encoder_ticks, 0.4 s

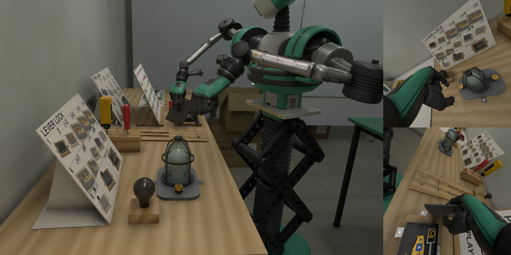R joints 33 113 -65 117 136 -35 -74, 293 -415 106, -8 -5 -100, 63 77 -9, 13, tips 17 45 119, 24 71 125, 8 77 127, -10 43 56, -22 42 51. L joints 58 75 -50 127 58 -75 50, 459 259 240, 0 0 -100, -100 0 0, 15, tips 15 -26 125, 15 -68 126, 6 -43 74, -10 -40 66, -21 -39 59. Torso joints 308. Base. Camera 807 1032 488, -35 -88 -31, -93 36 4
2418,3332,1303,3377,3597,1652,1206,13,17,45,119,24,71,125,8,77,127,-10,43,56,-22,42,51,2705,2898,1475,3493,2705,1198,2618,15,15,-26,125,15,-68,126,6,-43,74,-10,-40,66,-21,-39,59,308,0,0,2048

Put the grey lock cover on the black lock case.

2379,3287,1365,3325,3552,1581,1271,0,16,42,120,23,65,123,6,63,122,-10,43,56,-21,41,51,2707,2894,1475,3493,2703,1193,2619,15,15,-26,125,15,-69,126,6,-44,74,-10,-41,66,-21,-40,59,307,0,0,2048
